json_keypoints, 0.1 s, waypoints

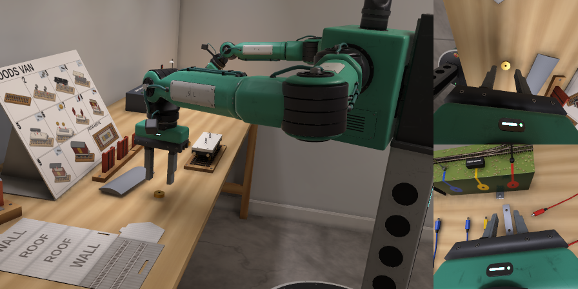R 843 -431 52, 58 27 -77, 42 -91 -1, 36. L 364 542 52, 0 0 -100, 98 17 0, 41. Base. Camera -179 1354 463, 42 -85 -32, -88 -47 8
{"right": {"points": [772.9, -463.7, 144.5, 831.1, -406.0, 52.5, 854.2, -456.6, 52.2]}, "left": {"points": [364.0, 541.8, 172.0, 394.3, 547.1, 52.0, 334.0, 536.5, 52.0]}, "base": [0.0, 0.0, 0.000]}

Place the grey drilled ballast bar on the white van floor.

{"right": {"points": [773.4, -464.7, 143.9, 831.6, -407.0, 52.0, 854.7, -457.6, 51.7]}, "left": {"points": [364.1, 542.0, 172.6, 394.4, 547.2, 52.6, 334.1, 536.6, 52.6]}}
